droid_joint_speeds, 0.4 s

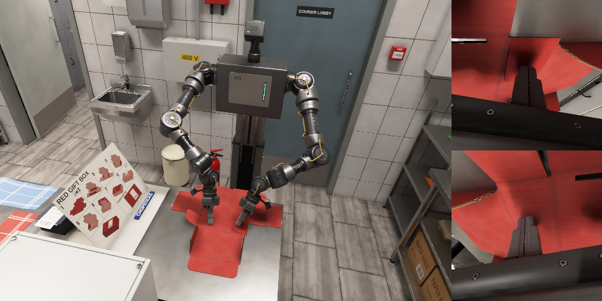R joints 71 13 -111 76 -35 -32 51, 625 -72 898, 49 17 -86, -87 1 -49, 0. L joints 46 21 -68 80 -37 -38 20, 611 60 906, 48 -35 -80, 88 12 47, 0. Torso joints 908. Base. Camera 1516 159 1930, -81 -16 -57, -21 98 4

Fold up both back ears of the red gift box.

[0.29, 0.28, 0.02, 0.43, -0.40, -0.09, 0.20, 0.95, -0.01, -0.01, -0.01, -0.04, 0.03, 0.01, -0.03, 0.95, -0.002, 0.000, 0.000, 0.000]
